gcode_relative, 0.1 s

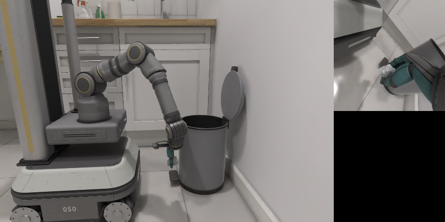R 393 -115 223, 1 0 -100, 0 100 0, 23, tips 12 21 105, 18 57 106, 3 57 106. Camera 328 -873 638, 6 97 -24, 100 -7 -1

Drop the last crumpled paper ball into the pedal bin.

G91 G1 X4.4 Y4.7 Z23.4 A0.0 B0.0 C0.0 S9.0
